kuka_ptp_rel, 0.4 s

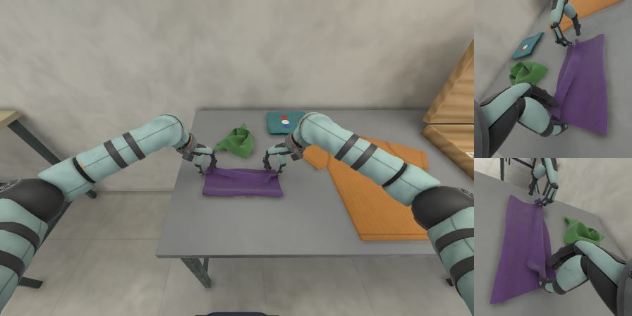R joints 67 46 -47 84 103 -83 24, 570 -125 40, -25 0 -97, 67 72 -18, 27, tips 13 21 104, 18 59 105, 3 61 105. L joints 70 46 -53 86 100 -79 31, 568 103 41, -25 0 -97, -71 68 18, 28, tips 13 -19 104, 17 -60 106, 3 -61 105. Torso joints 188. Base. Head 0 35. Camera 185 0 506, 69 0 -73, 0 -100 0

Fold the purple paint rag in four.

R: PTP_REL {A1 -0.03, A2 0.07, A3 2.27, A4 -0.62, A5 3.29, A6 -0.78, A7 -9.07}
R: SET_thumb({thumb_x 0.1, thumb_y -5.0, thumb_z 1.1})
R: SET_index({index_x -0.2, index_y 1.6, index_z 1.2})
R: SET_middle({middle_x 0.0, middle_y 0.0, middle_z 0.8})
L: PTP_REL {A1 0.02, A2 -0.10, A3 2.36, A4 -1.04, A5 3.80, A6 -0.89, A7 -10.87}
L: GRIP(26.2)
L: SET_thumb({thumb_x 0.0, thumb_y 6.0, thumb_z 0.6})
L: SET_index({index_x 0.0, index_y -3.0, index_z 0.3})
L: SET_middle({middle_x 0.0, middle_y 0.3, middle_z 0.3})
